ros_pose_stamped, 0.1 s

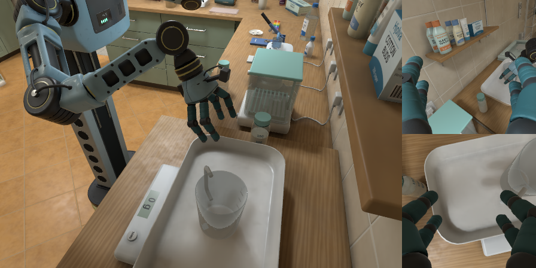R 589 -321 210, 51 -11 -86, -20 -98 1, 78, tips 19 -47 131, 19 47 131, -19 47 131, -19 -47 131. L 492 41 508, 68 -73 -7, -72 -65 -22, 112, tips 19 66 131, 19 -66 131, -19 -66 131, -19 66 131. Camera 690 -776 604, -22 70 -68, 95 30 0
right_pose: {position: {x: 0.5888, y: -0.3207, z: 0.2096}, orientation: {x: 0.958, y: -0.097, z: 0.267, w: 0.030}}
right_gripper: {position: 0.0778}
right_thumb: {thumb_x: 0.0188, thumb_y: -0.0467, thumb_z: 0.1312}
right_index: {index_x: 0.0186, index_y: 0.0473, index_z: 0.1313}
right_middle: {middle_x: -0.0186, middle_y: 0.0466, middle_z: 0.1310}
right_ring: {ring_x: -0.0186, ring_y: -0.0468, ring_z: 0.1308}
left_pose: {position: {x: 0.4920, y: 0.0414, z: 0.5080}, orientation: {x: 0.634, y: -0.366, z: 0.651, w: 0.201}}
left_gripper: {position: 0.1117}
left_thumb: {thumb_x: 0.0186, thumb_y: 0.0661, thumb_z: 0.1310}
left_index: {index_x: 0.0186, index_y: -0.0662, index_z: 0.1310}
left_middle: {middle_x: -0.0186, middle_y: -0.0662, middle_z: 0.1310}
left_ring: {ring_x: -0.0186, ring_y: 0.0662, ring_z: 0.1310}

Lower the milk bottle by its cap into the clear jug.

right_pose: {position: {x: 0.6187, y: -0.2662, z: 0.2088}, orientation: {x: 0.962, y: -0.043, z: 0.270, w: 0.011}}
right_thumb: {thumb_x: 0.0188, thumb_y: -0.0469, thumb_z: 0.1312}
right_index: {index_x: 0.0186, index_y: 0.0473, index_z: 0.1314}
right_middle: {middle_x: -0.0186, middle_y: 0.0471, middle_z: 0.1310}
right_ring: {ring_x: -0.0186, ring_y: -0.0471, ring_z: 0.1305}
left_pose: {position: {x: 0.4921, y: 0.0414, z: 0.5078}, orientation: {x: 0.634, y: -0.366, z: 0.651, w: 0.201}}
